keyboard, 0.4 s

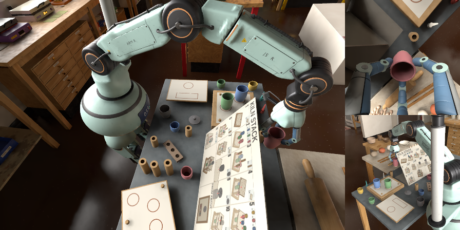R 320 551 353, 0 100 0, 100 0 -2, 49, tips 0 -32 146, 28 17 146, -29 17 146. Base. Camera 705, -7 76 65, 100 9 0

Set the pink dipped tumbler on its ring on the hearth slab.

> d12 r71 w35 x15
